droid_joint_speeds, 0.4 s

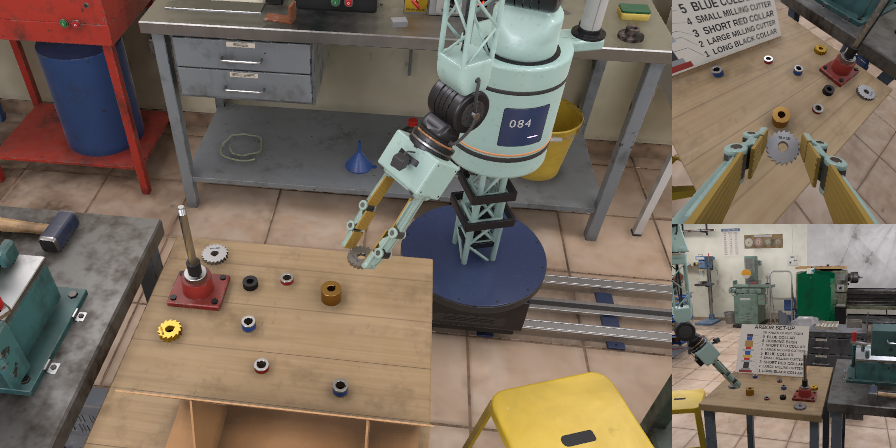R joints 37 45 133 -147 35 -6, 543 -515 93, 22 -55 -81, -90 -43 5, 55. Torso joints 179. Base. Camera 1429 -724 994, -73 13 -68, 17 99 0

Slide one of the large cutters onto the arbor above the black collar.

[0.31, -0.21, -0.39, 0.28, -0.77, -1.00, 0.74, 0.000, 0.000, 0.000, 0.000]
